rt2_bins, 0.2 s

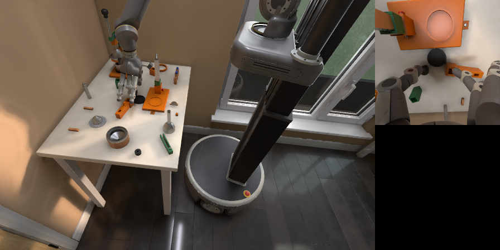R 602 123 851, 0 0 -100, -16 99 0, 73, tips 0 -49 176, 30 123 159, 0 47 178, -30 125 157. Base. Camera 113 766 1426, 18 -65 -74, -93 -35 8

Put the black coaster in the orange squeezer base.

0 128 126 124 128 128 146 132 128 128 128 128 128 128 128 128 128 128 128 128 128 128 128
